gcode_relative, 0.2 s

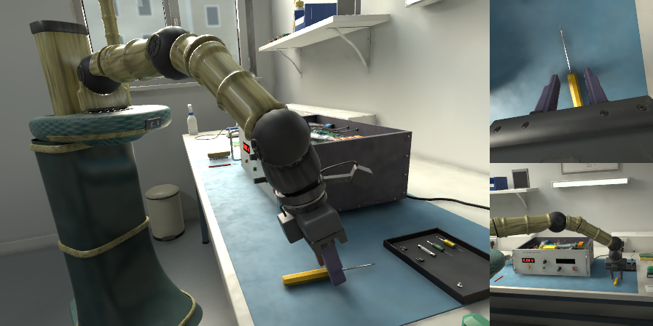R 755 -148 19, 24 20 -95, 65 -76 0, 39. Camera 855 -537 307, -51 82 -27, 86 51 -8

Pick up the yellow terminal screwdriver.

G91 G1 X0.1 Y-0.4 Z-1.2 A0.0 B0.0 C0.0 S4.7
